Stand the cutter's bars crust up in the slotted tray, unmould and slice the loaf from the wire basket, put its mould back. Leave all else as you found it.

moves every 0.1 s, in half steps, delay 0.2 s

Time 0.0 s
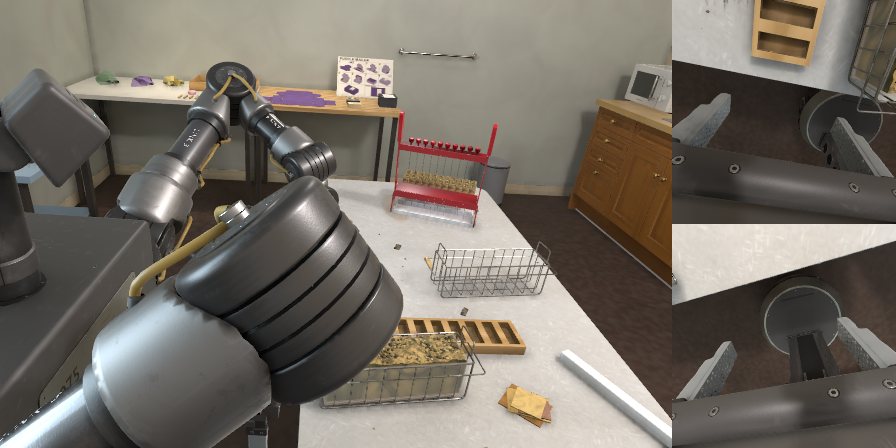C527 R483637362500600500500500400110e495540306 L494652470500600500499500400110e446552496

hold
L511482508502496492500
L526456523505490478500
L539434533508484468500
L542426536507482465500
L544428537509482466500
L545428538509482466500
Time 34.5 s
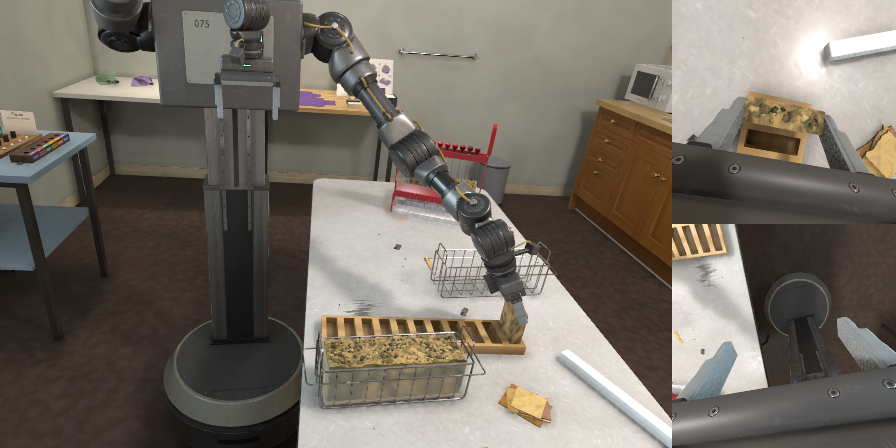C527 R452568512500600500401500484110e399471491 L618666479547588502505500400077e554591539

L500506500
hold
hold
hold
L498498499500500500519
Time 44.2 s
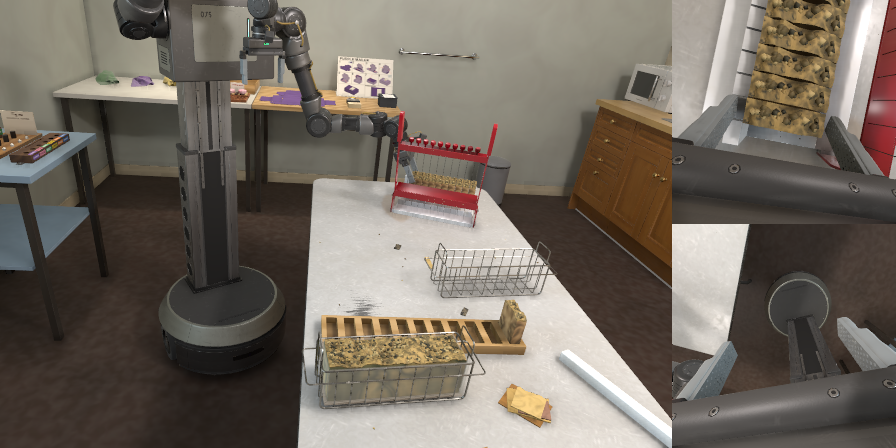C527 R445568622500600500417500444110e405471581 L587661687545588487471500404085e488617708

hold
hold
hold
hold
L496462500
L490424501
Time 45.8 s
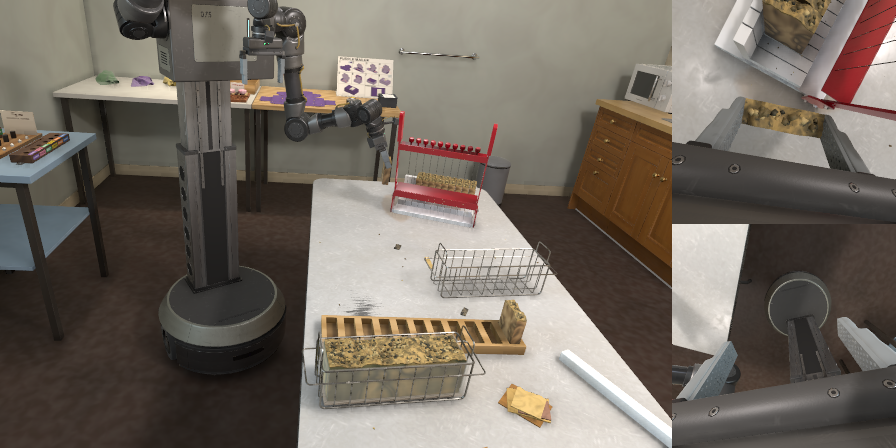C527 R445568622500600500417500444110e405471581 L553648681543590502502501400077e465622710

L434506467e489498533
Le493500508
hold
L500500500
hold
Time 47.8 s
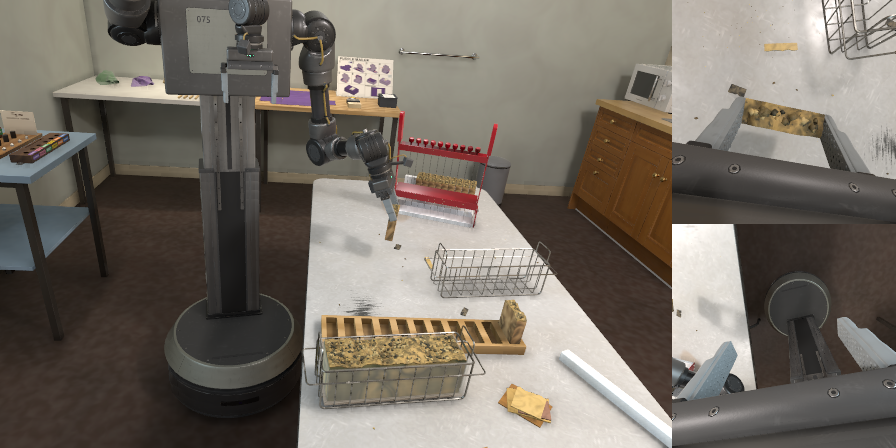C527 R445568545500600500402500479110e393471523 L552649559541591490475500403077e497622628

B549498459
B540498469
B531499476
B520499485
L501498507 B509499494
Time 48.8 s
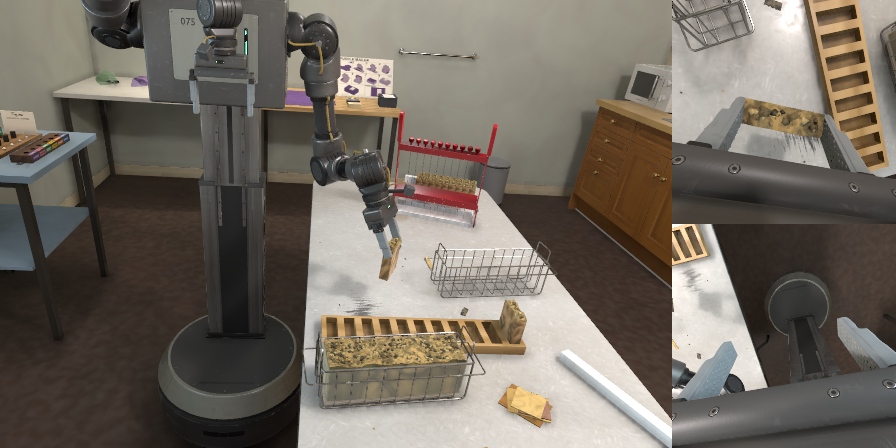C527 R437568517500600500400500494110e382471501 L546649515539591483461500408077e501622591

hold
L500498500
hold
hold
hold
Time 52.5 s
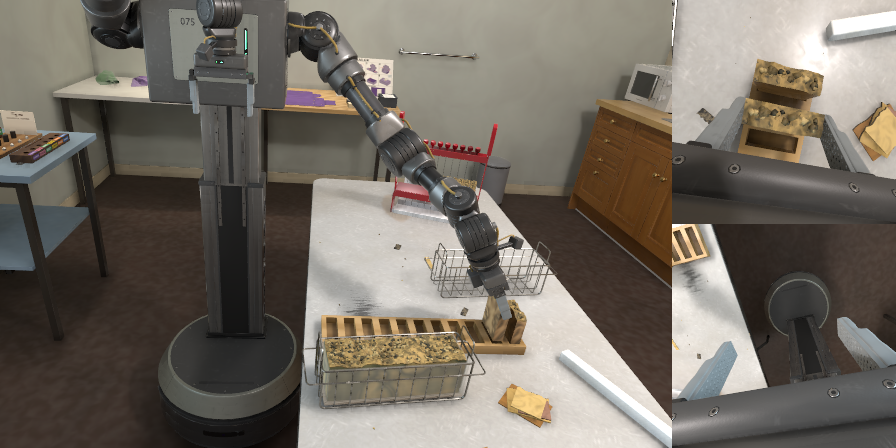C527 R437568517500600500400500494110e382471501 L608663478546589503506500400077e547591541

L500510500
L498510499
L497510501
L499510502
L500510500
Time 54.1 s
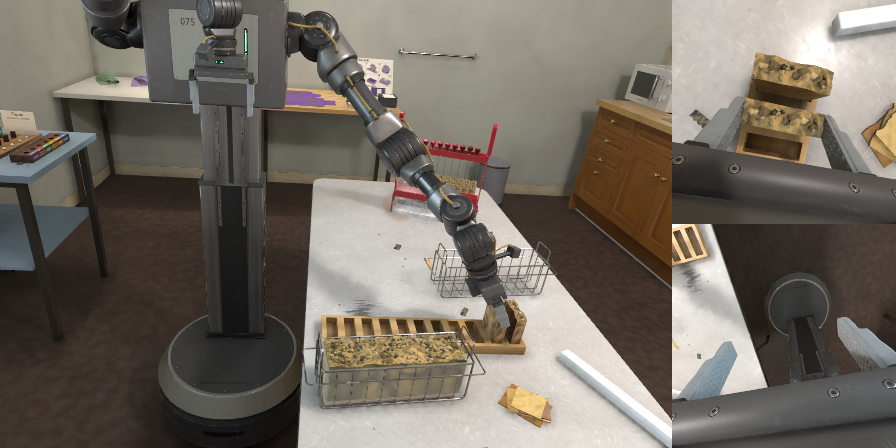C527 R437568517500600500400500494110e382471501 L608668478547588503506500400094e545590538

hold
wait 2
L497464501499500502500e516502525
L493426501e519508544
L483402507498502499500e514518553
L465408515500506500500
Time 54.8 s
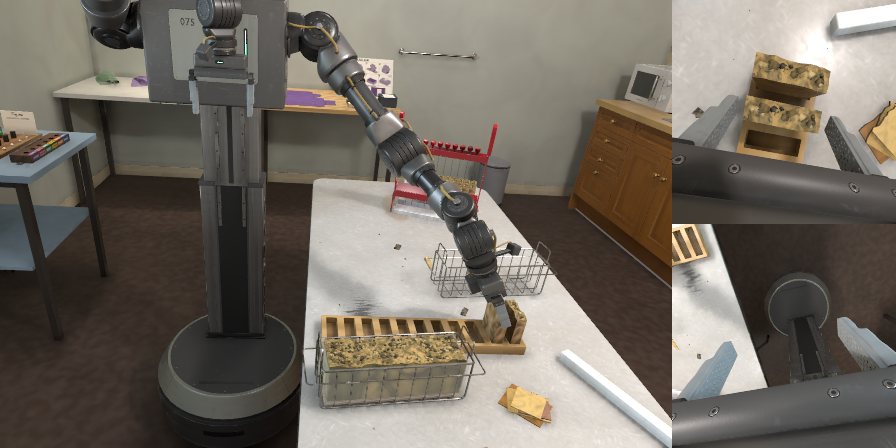C527 R437568516500600500400500494110e382471501 L607662478547588503505500400095e548591542

L441430534500512500500
L418460551502516501500
L407482563502518501500
L407488568502518501500
L408492569502518501500
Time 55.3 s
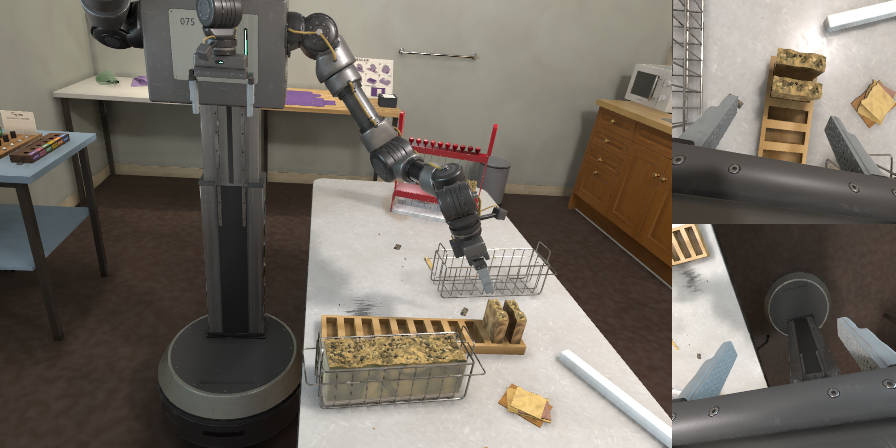C527 R437568516500600500400500494110e382471501 L591647487546589497494500400095e540604559

L408496569502520501500
L408498569502522501500
L409498572502522501500e395544555
L411498572502524501500e390538557
L412500575501526498500e390528566
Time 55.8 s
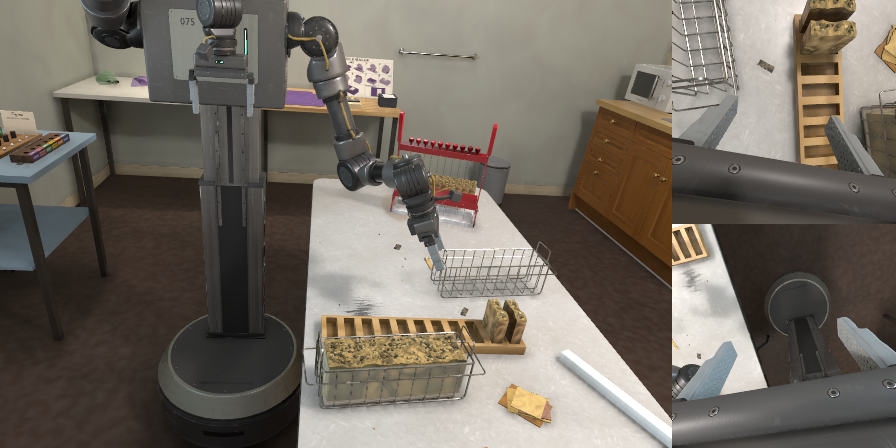C527 R437568517500600500400500494110e382471501 L569645504544589489476500403095e516618575

L415504577501528498500e392518574
L422504574501528498500
L451504549501518498500
L481502519
L499502502
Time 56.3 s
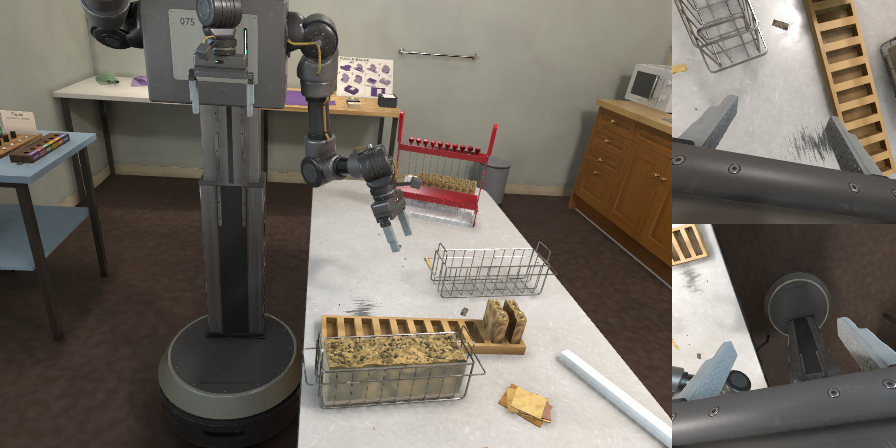C527 R437568517500600500400500494110e382471501 L550646522542588479456500410095e492623592

L501502498
hold
L491500504501498503500
L480504512501494503500
L479504514501494503500
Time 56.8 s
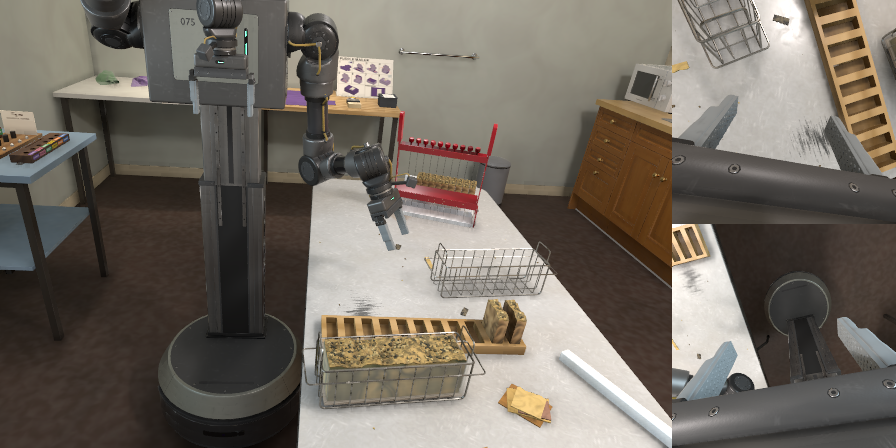C527 R437568516500600500400500494110e382471501 L549646522542589480456500410095e491622592

L488502509
hold
hold
hold
L500500500
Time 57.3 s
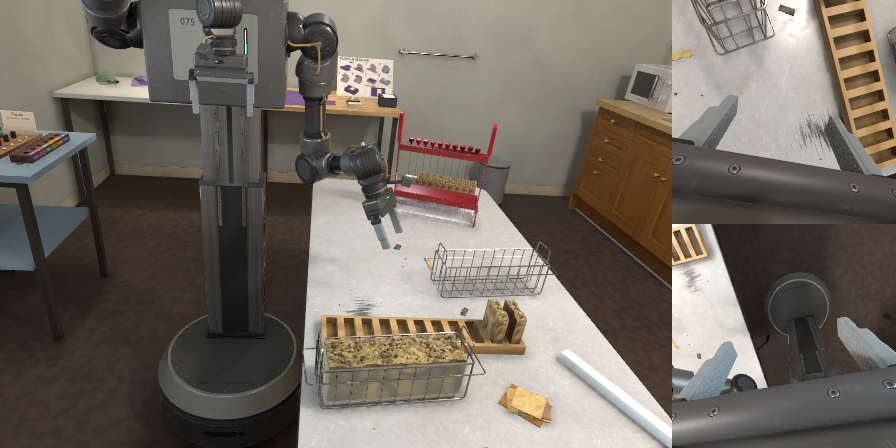C527 R437568517500600500400500494110e382471501 L546647524541589481458500409095e490622594

B495500504
B485500512
B473499522
L501498510 B463499530
B454499537
B446498543
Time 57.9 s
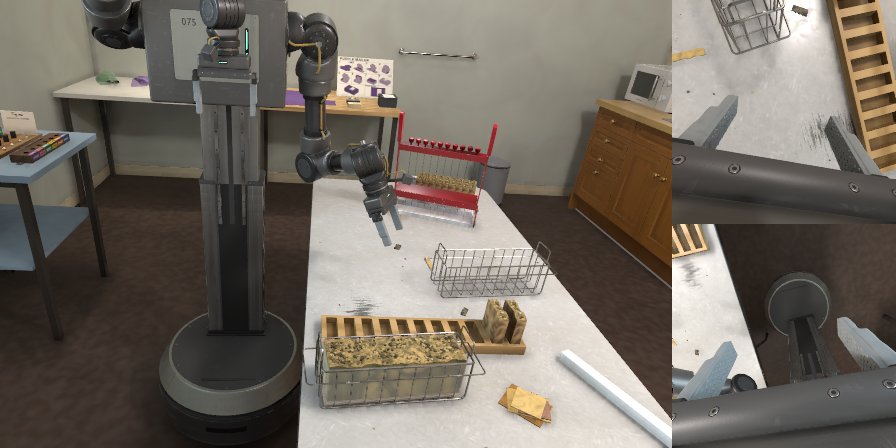C527 R440569523500600501401500489110e387471509 L549647536542589484462501407095e489622608

B439497551
R499500502 L499498502 B435497554
B431497555
B429496557
B430496558
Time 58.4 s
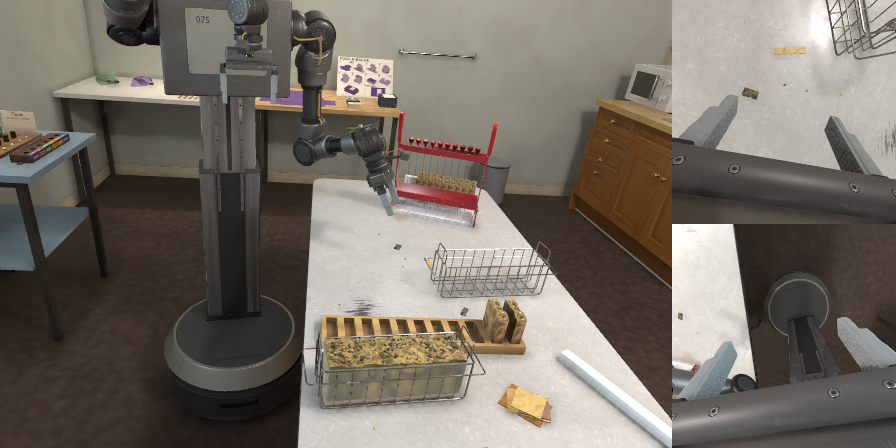C527 R447568559500600500404500472110e398471536 L552647590544589491479500402095e480622651

B432496555
B437497549
B442497546
B451498540
B459499533
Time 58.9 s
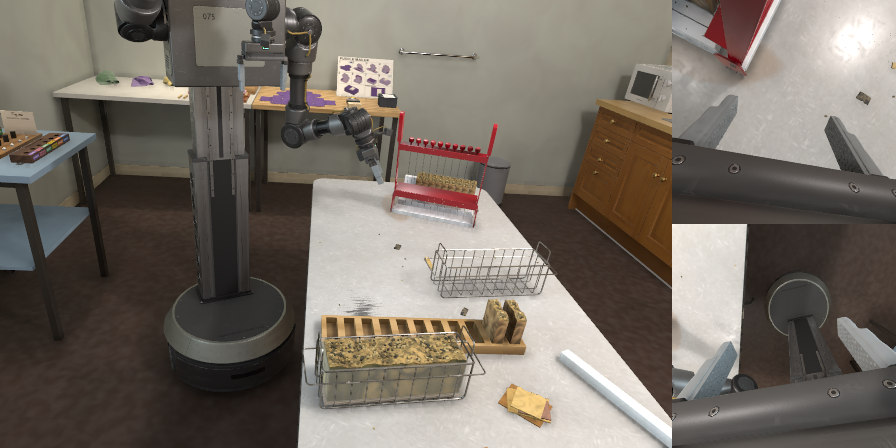C527 R448568600500600500411500454110e405471566 L545647651545589499498500400095e463622695

B469499524
L501502494 B480499517
L502502492 B491500508
R502502492
hold
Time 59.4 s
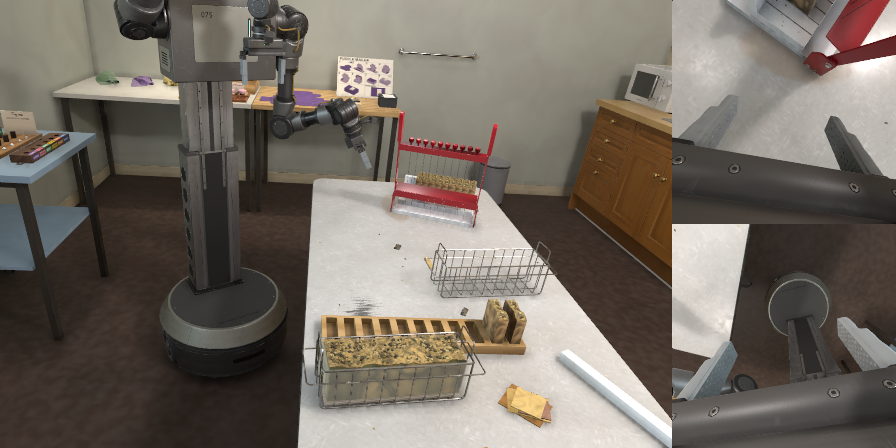C527 R445568620500600499416500446110e405471579 L536647680545589503508500400095e453622712

R500500496 L501500498
hold
hold
hold
hold
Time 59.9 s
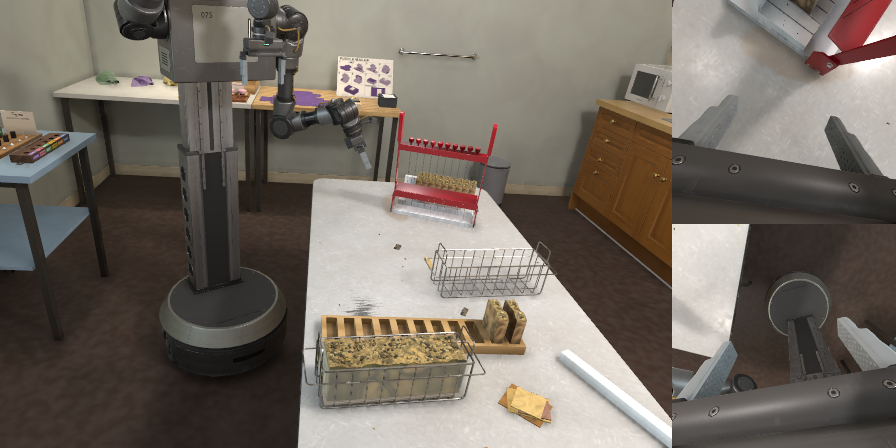C527 R445568619500600500416500446110e405471579 L537647679545589504508500400095e453622712

hold
L540500515501508498500
L579500531499516497500
L601502541499518497500
L599506540499518497500
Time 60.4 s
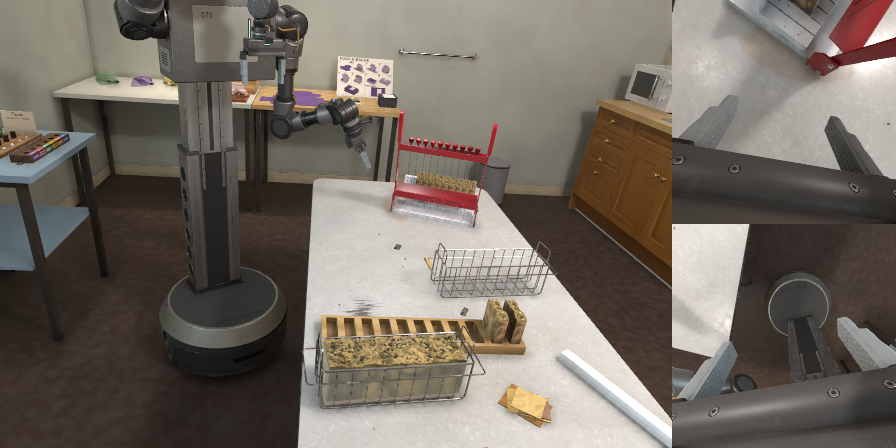C527 R445568619500600500416500445110e405471579 L542647681546589503505501400095e456623708

L600498538501520498500
L601488532501524498500
L598474512501528498500
L597472498501530498500
L595494488501524498500
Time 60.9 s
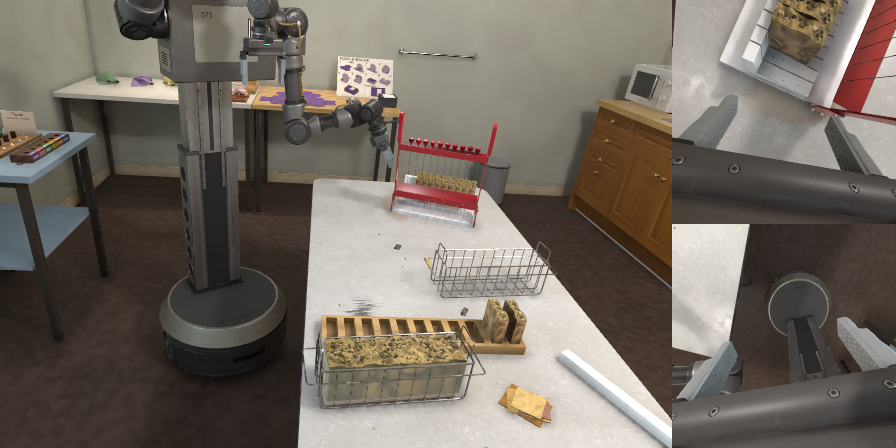C527 R445568619500600500416500445110e405471579 L567647689546589493486500401095e475621686

L583526486500516500500
L550530491e537496575
Le514498537
hold
L497498496
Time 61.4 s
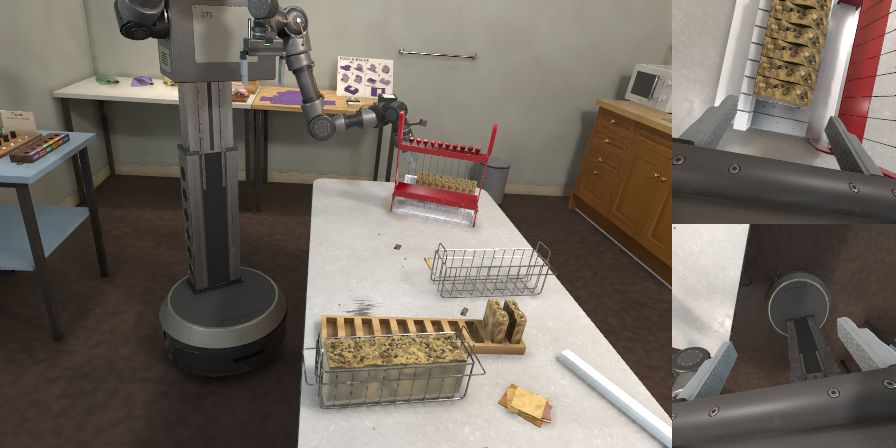C527 R446568619500600500416500445110e405471579 L586648687545588486471500404095e491617695

hold
hold
hold
hold
L499500502
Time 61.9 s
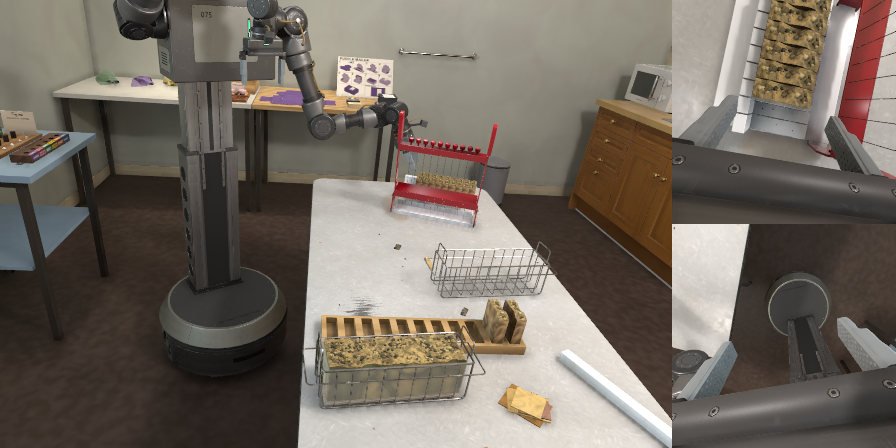C527 R445568619500600500416500445110e405471579 L586648686545588486471500404095e490617694

hold
hold
hold
hold
L514524496
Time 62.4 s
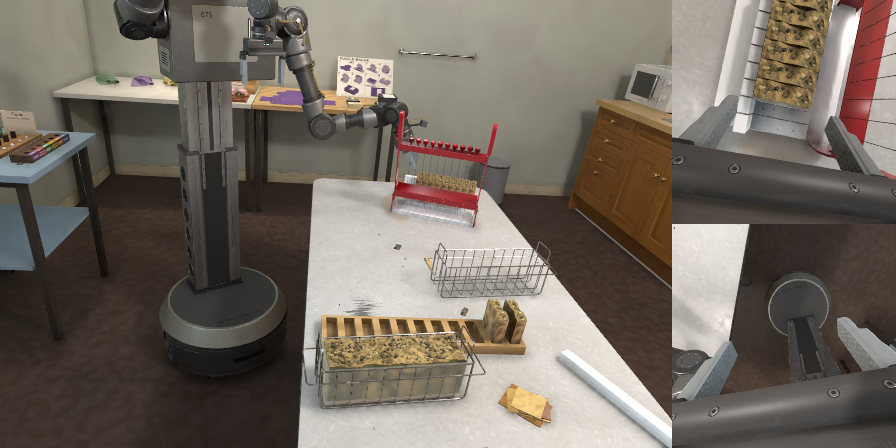C527 R445568619500600500416500445110e405471579 L586648687545588486471500404095e490617695

L527550492
L533566493
L533562493
L521540495
hold
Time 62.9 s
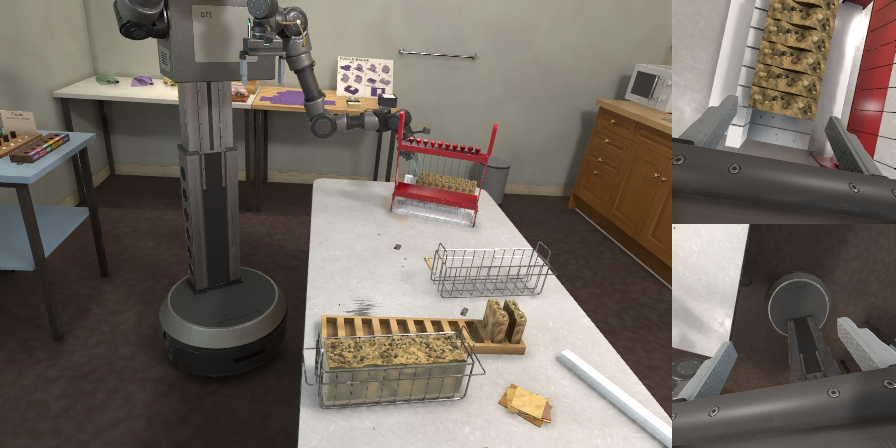C527 R445568619500600500416500445110e405471579 L591658685545588486471500404095e494616706

L498500499
hold
hold
hold
L500500500500502500470
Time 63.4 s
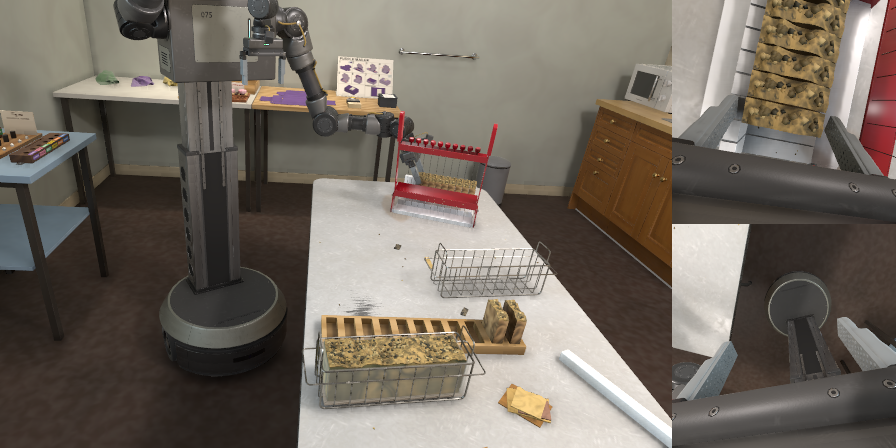C527 R445568619500600500416500445110e405471579 L593661685545588486471500404095e494615707

L500500500
hold
hold
hold
hold
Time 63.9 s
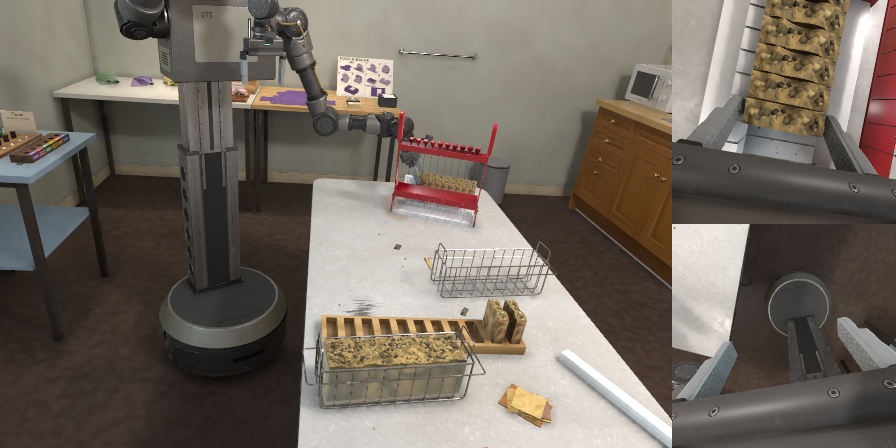C527 R445568619500600500416500445110e405471579 L593661685545588486470500405078e494615707

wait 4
L498498499
hold
hold
hold
L498466499
L494432499
L485406503
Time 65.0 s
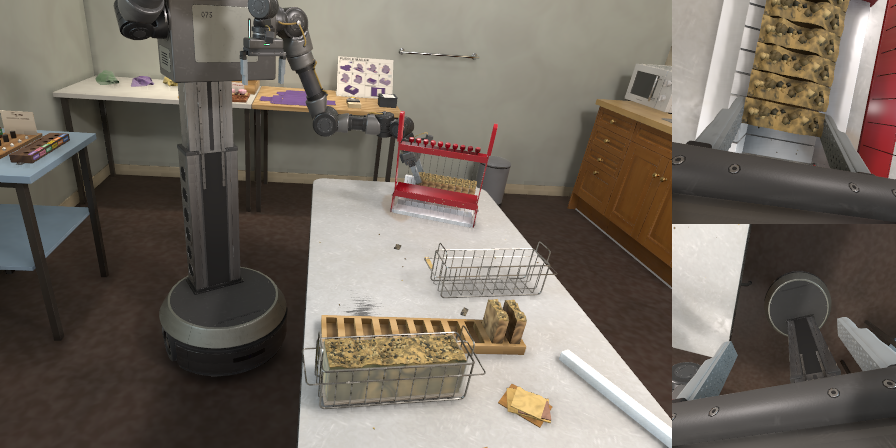C527 R445568619500600500416500445110e405471579 L593660685545588486470500405077e494615706

L471406507500498500500
L444428511502490501500
L421458512502480501500
L406492511502470501500
L400514508499466502500
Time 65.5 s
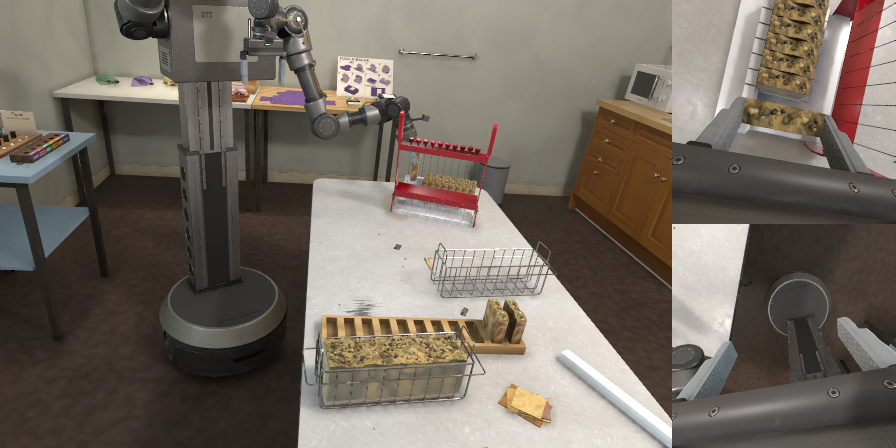C527 R445568619500600500416500445110e405471579 L582641686545588489476500403077e490617686

L400524501499466502500
L399522493499466502500
L403510482500468500500
L403502468499470502500
L410496456499474502500e465500549
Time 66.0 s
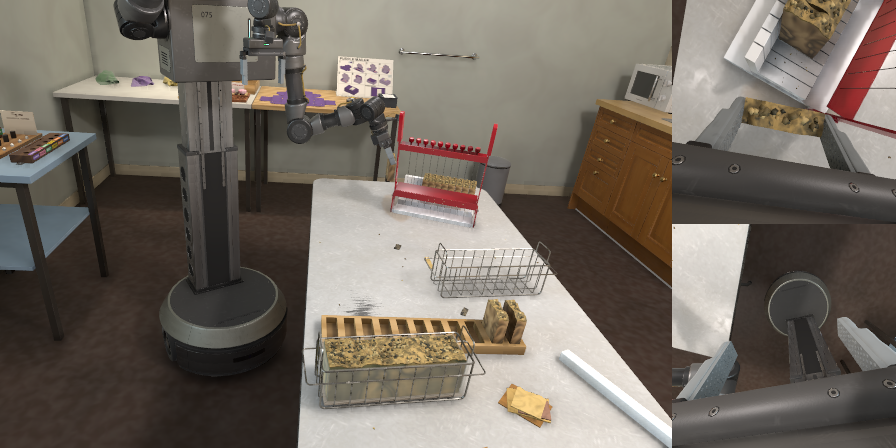C527 R445568619500600500416500445110e405471579 L557645686546589503506500400077e466623703

L418496449499478502500e479498527
L448496465500488500500e491500513
L479498484
hold
hold
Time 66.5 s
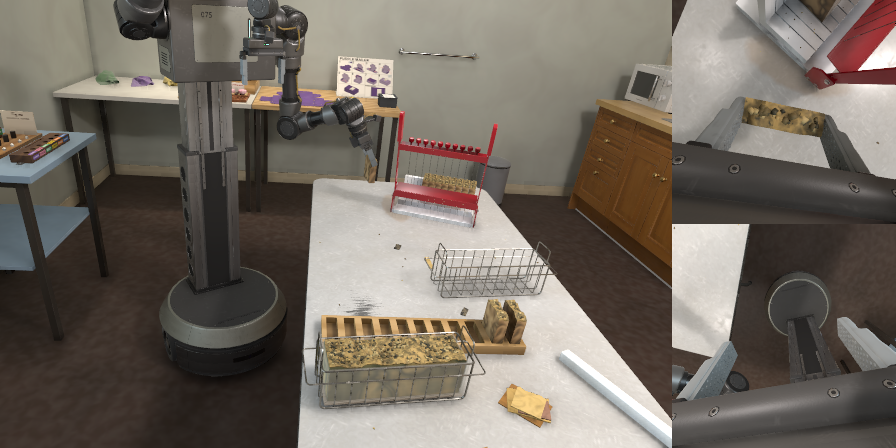C527 R445568619500600500416500445110e405471579 L541644678545589510521500402077e461623712

hold
hold
B500500499
B505500494
B515500485
B527499474
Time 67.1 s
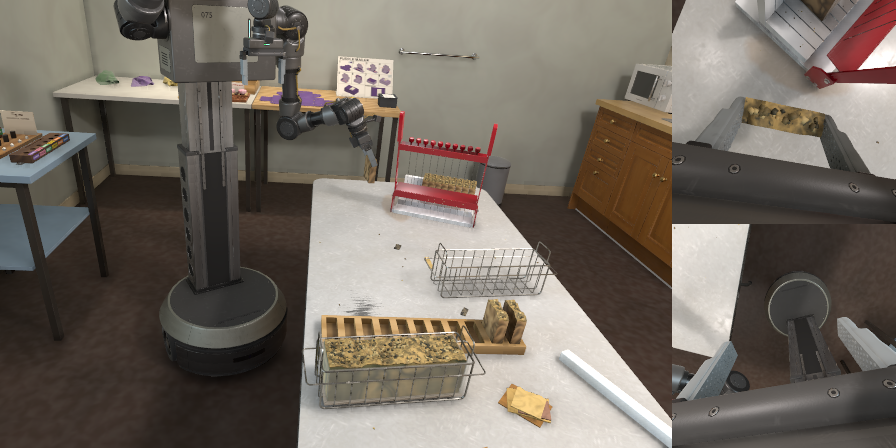C527 R445568619500600500416500446110e405471578 L541645677544589509520500402077e461623710

B539499463
L502502488 B548498455
B557497447
L499498493 B562497441
R496498500 B567496437
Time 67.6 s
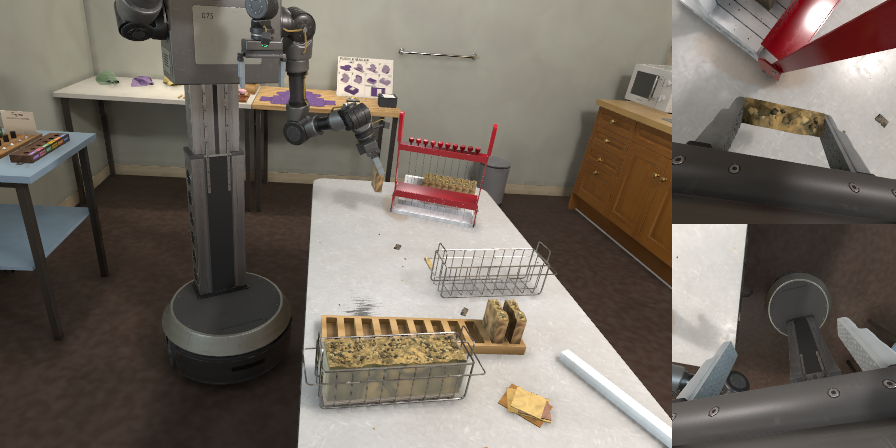C527 R447568598500600500410500456110e401471560 L549645644545589504508500400077e475623683

B568496436
B570496435
B569496436
B564496439
B559497444
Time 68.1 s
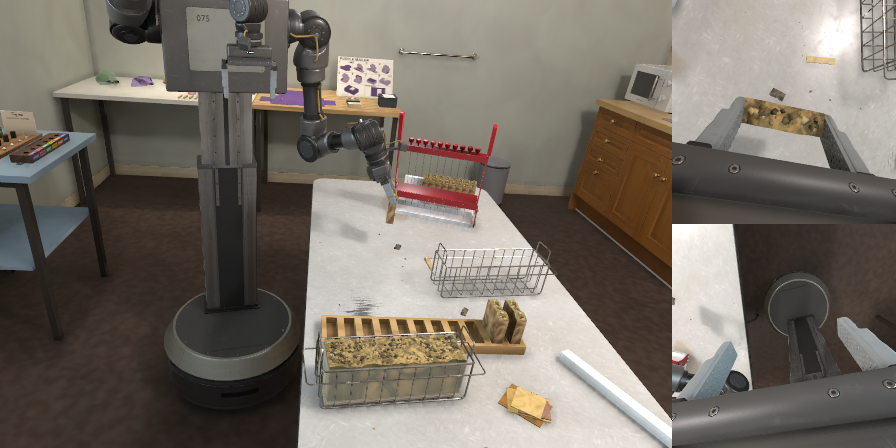C527 R443568556500600500403500478110e389471529 L553645578545589494486500401077e490623632

B551497454
B542498461
B532499471
L501498507 B521499482
L502498508 B510499491
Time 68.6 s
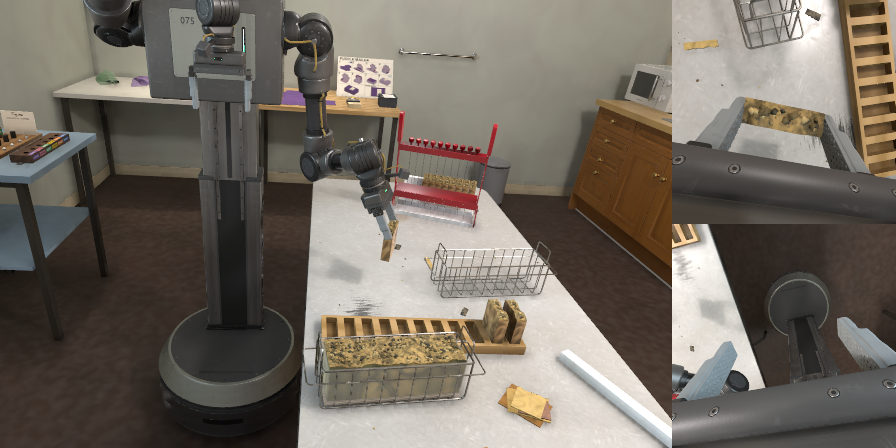C527 R432568524500600500400500496110e376471510 L544645526543589486468501405077e493623595

R502498508
hold
hold
hold
L499500497
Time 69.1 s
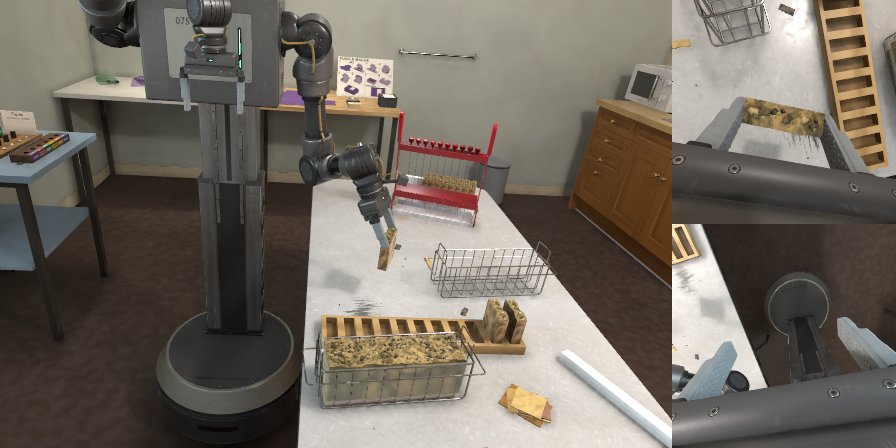C527 R431568522500600500400500498110e375471508 L543644521543589484466500406077e492623591

hold
hold
hold
hold
hold
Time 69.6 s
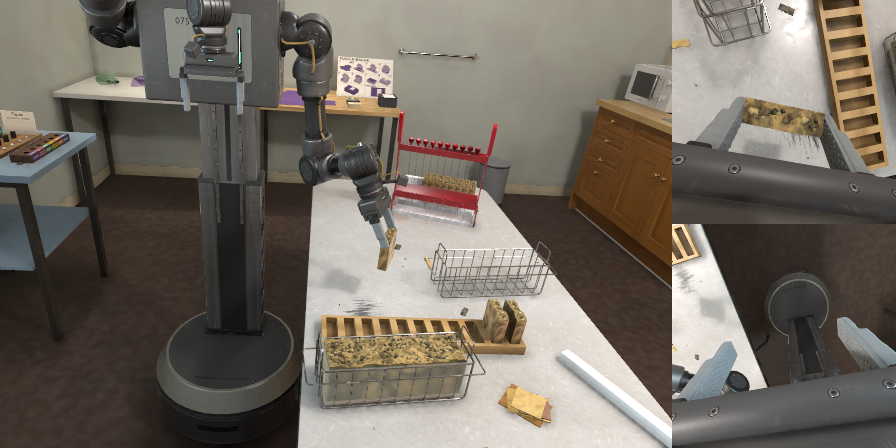C527 R431568521500600500400500498110e375471508 L543645520543589485466500406077e492623591

L530508473500486500500 B500500500
L562518447499472497500
L583520431499466497500
L584520429500470500500
L580514427500474500500
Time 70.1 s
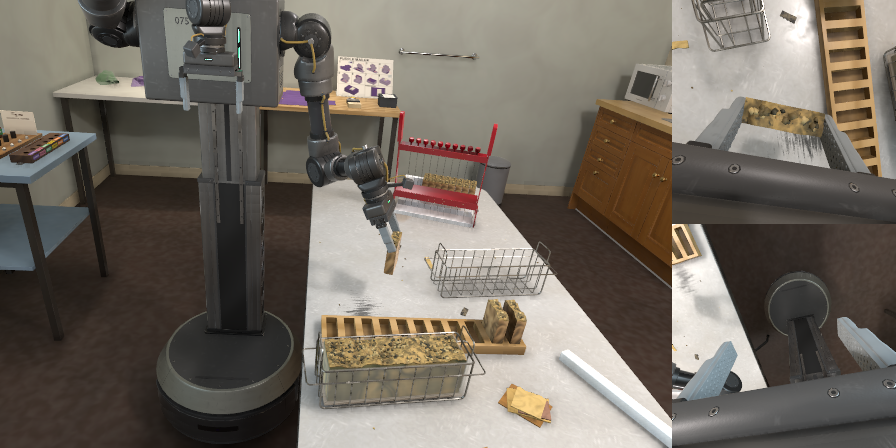C527 R430568521500600500400500498110e375471508 L551647514546588490478501403077e508620584

L577508425498478499500
L575502424498482499500
L575500424498488499500
L577504424498492499500
L578510426497492501500
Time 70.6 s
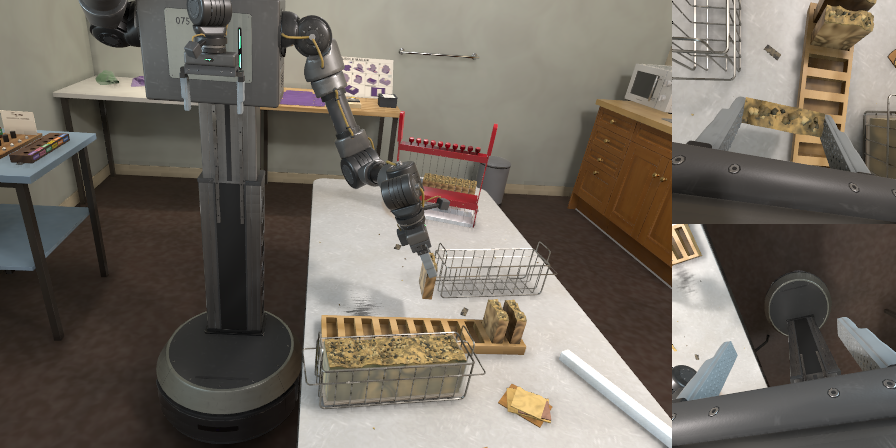C527 R431568521500600500400500498110e375471508 L571650495547588500498501400077e529609565

L579522434497494501500
L575536445499496502500
L566544465500498500500
L551542482
L526528494
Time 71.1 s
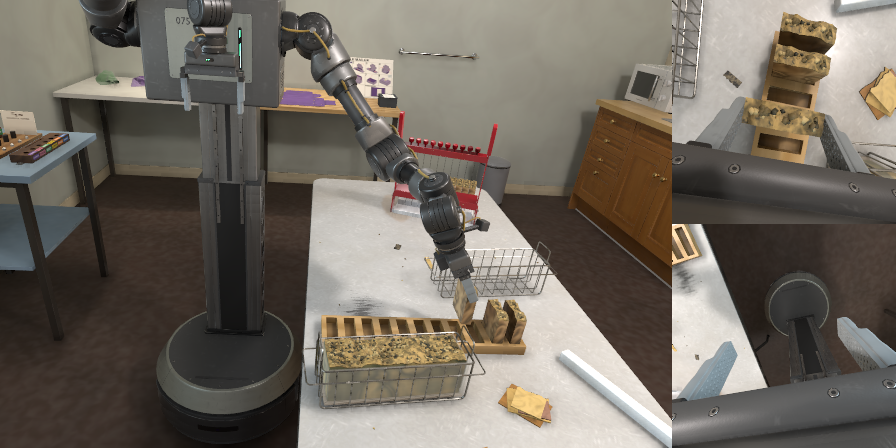C527 R431568521500600500400500498110e375471508 L592657479547588503505501400077e542594547

hold
hold
L494498499498500499500
hold
hold
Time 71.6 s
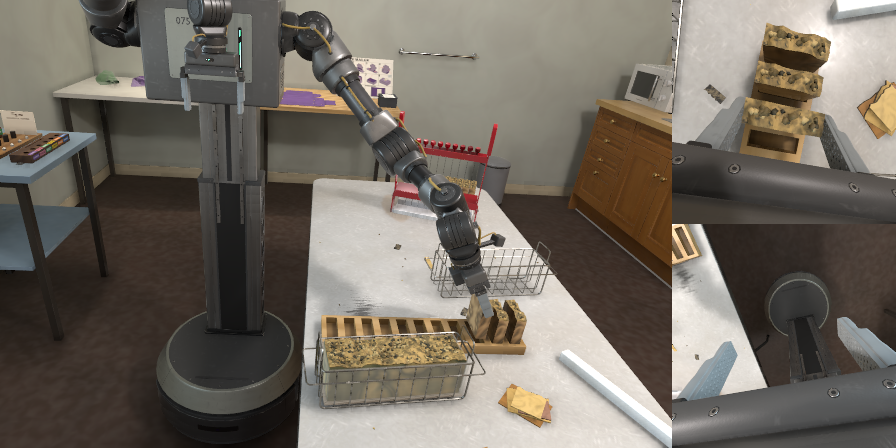C527 R431568521500600500400500498110e375471508 L597661478547588503505501400077e543592544

L498502499
L498506499
L498508499
L498508499
L498510499
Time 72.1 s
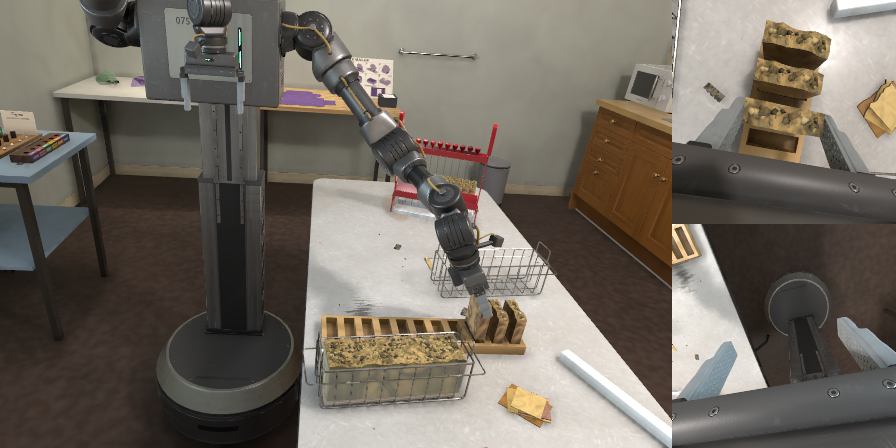C527 R431568521500600500400500498110e375471508 L596662478547588502505500400077e542592544

L498510499
L498510499
L500510500
L498512499
L497510501
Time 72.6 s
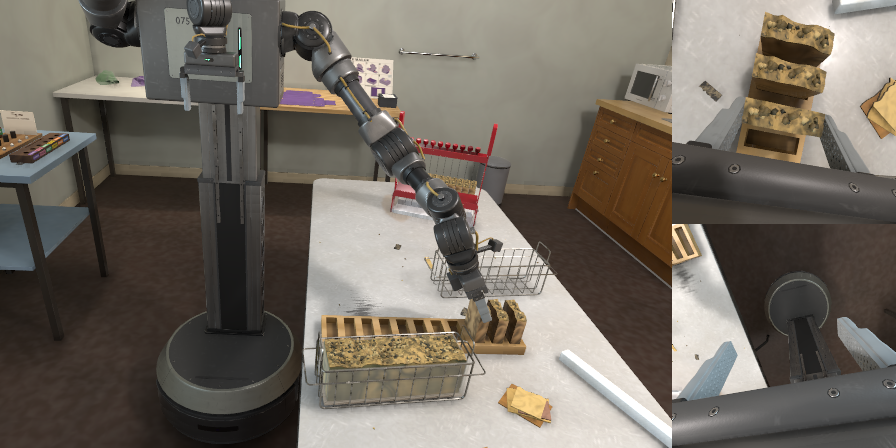C527 R431568521500600500400500498110e375471508 L596666477547588503505500400077e542591542

L497510501
L499508502
L500506500
hold
hold
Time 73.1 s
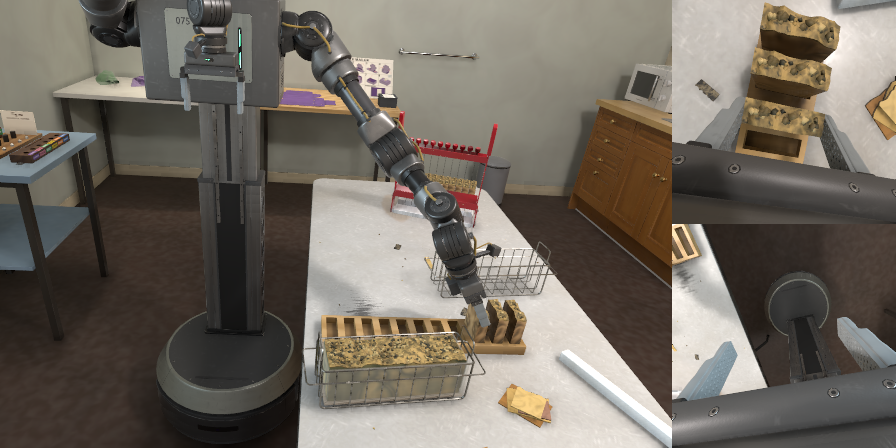C527 R431568521500600500400500498110e375471508 L596668477547588502505500400077e541591541

hold
L500498500500500500518
hold
hold
hold
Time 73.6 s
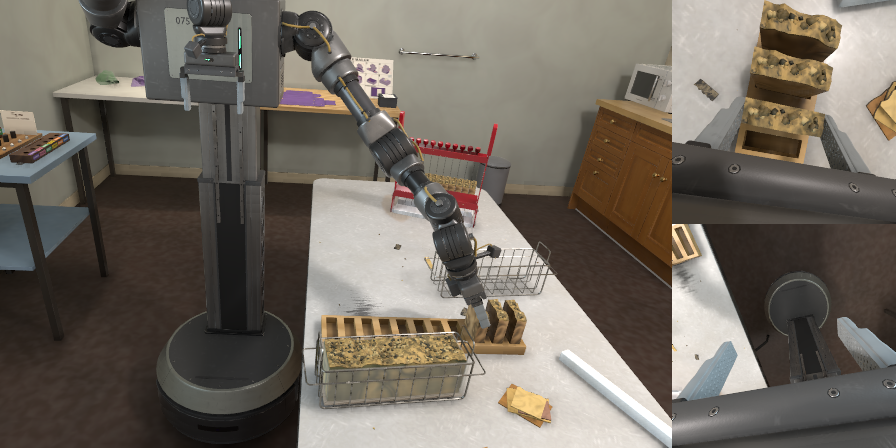C527 R431568521500600500400500498110e375471508 L596668477547588502505500400093e541591541

hold
hold
L497466501e513498514
L493430501
L486406504500502500500
L472412514
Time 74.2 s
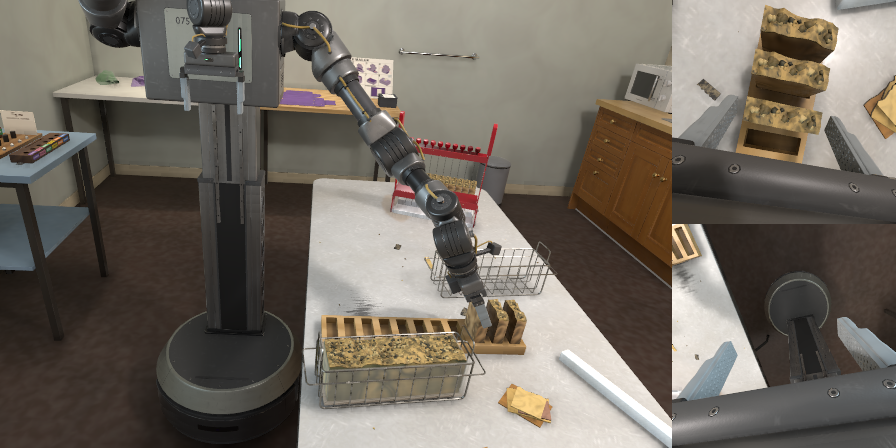C527 R431568521500600500400500498110e375471508 L596662477547588502505500400095e543591544

L450434534500508500500
L428464554502512501500
L419486570502512501500
L417494574502512501500
L419500574500512500500
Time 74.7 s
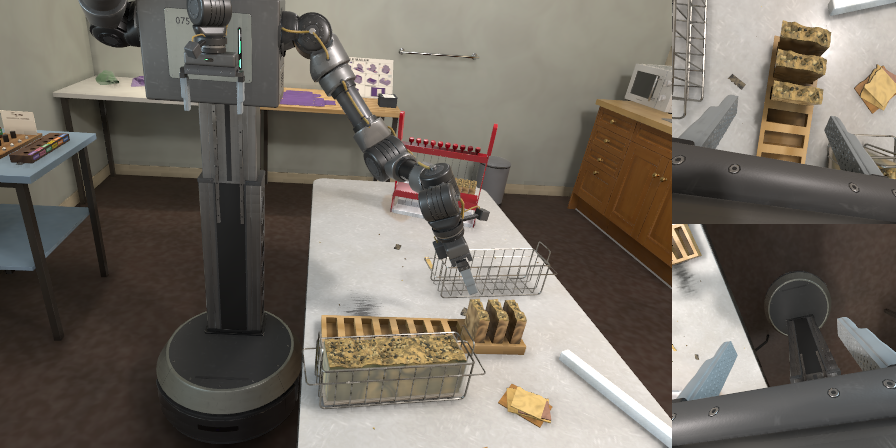C527 R431568521500600500400500498110e375471508 L583648487547588499498500400095e535604558

L419500574502514501500
L417502574502514501500
L415500573502514501500e407544559
L416498571502516501500e402536556
L415494570502518501500e394532554
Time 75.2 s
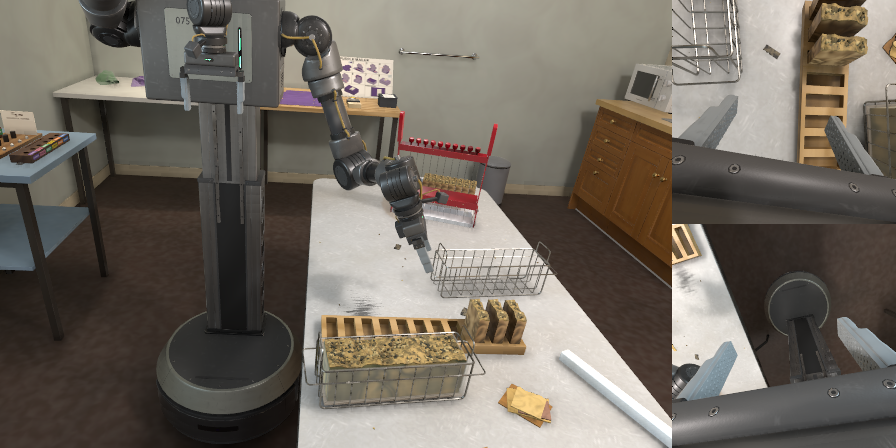C527 R431568521500600500400500498110e375471508 L562647505546589493486499401095e514618575

L414488567503522504500e382524546
L419482561503524504500e376516531
L446486541503516504500e414508517
L477494517e467502507
L496500503502502501500
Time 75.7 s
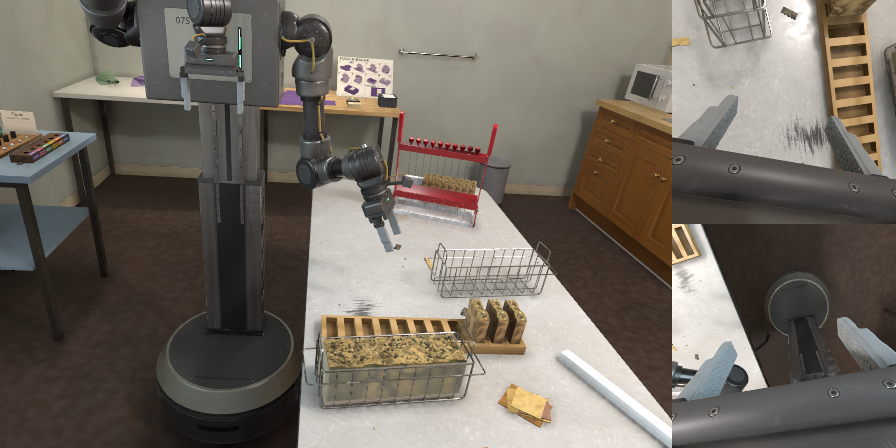C527 R431568521500600500400500498110e375471508 L543644520542590486469499405095e487623585

hold
hold
hold
B498500502
B490500508
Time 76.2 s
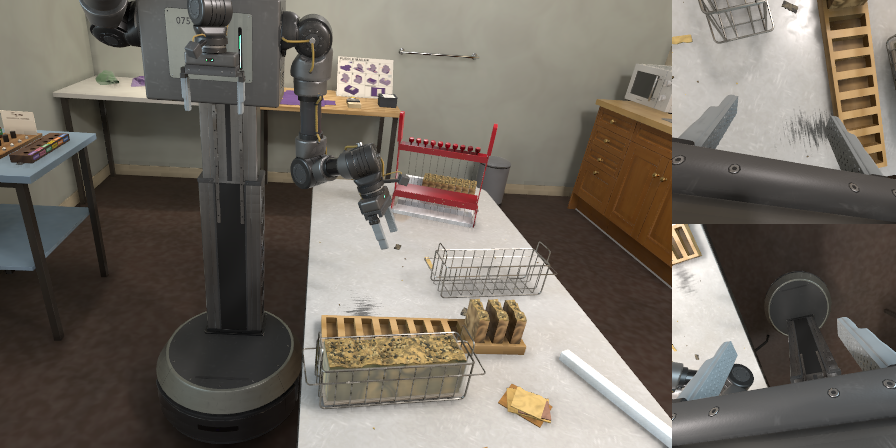C527 R431568521500600500400500498110e375471508 L543644520541590486468500405095e486623585

B479500517
B467499527
L503498511 B457499535
R501496514 B449498541
B441498547
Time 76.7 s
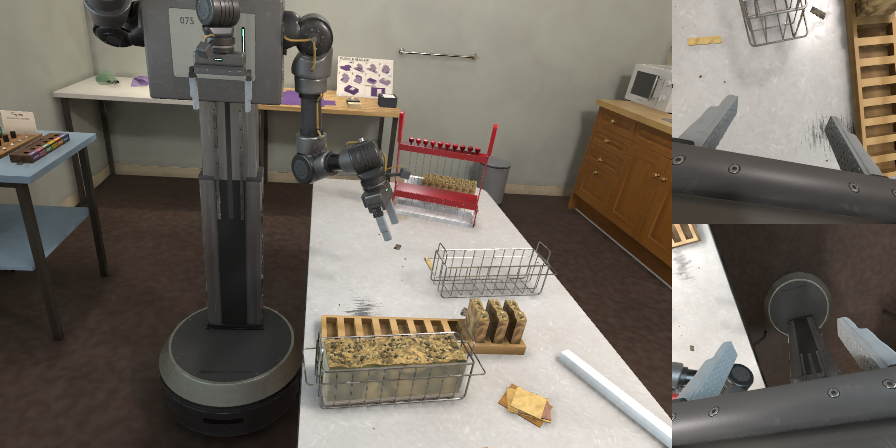C527 R437568537500600500401500489110e381471518 L549645547542590490476500403095e487623603

L499498502 B436497552
R498500499 B432497556
L498498504500498500500 B431496558
L498498504 B430496557
B433497554
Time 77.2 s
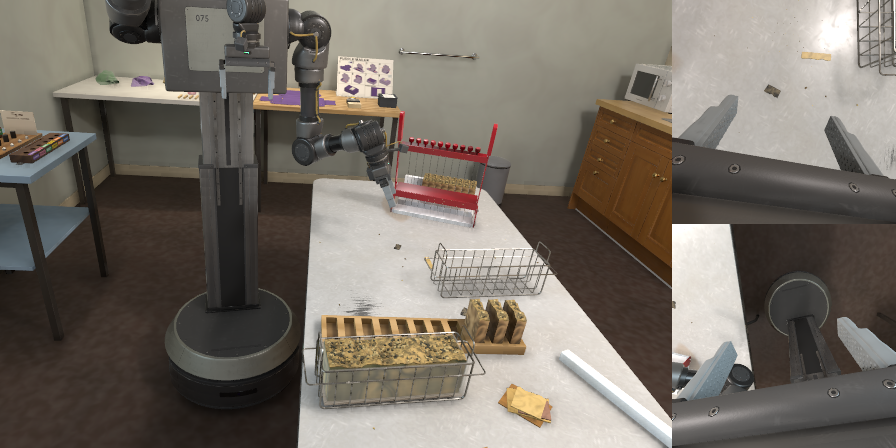C527 R444568572500600500404500472110e394471545 L553644601543590498495500400095e481623649

B436497550
B443497547
B452498540
B462499530
L502502492 B471499523
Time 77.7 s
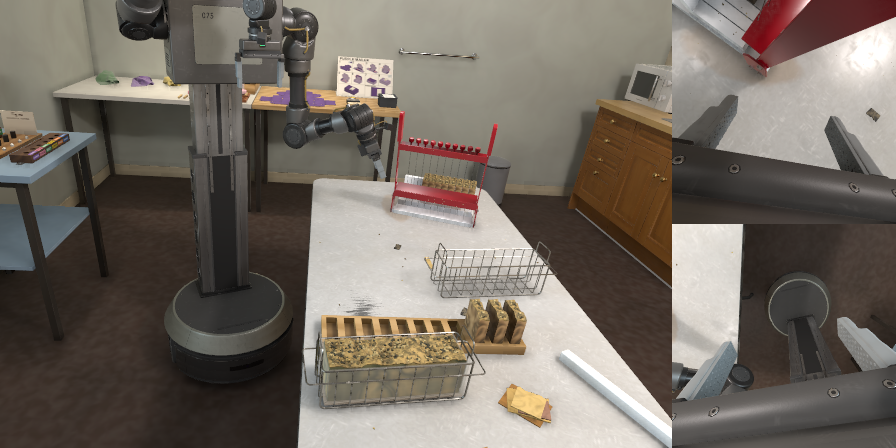C527 R445568609500600499411500455110e401471573 L546644657543590505513500401095e467623690

B482499515
R499502493 L502500492
hold
L501500494
hold
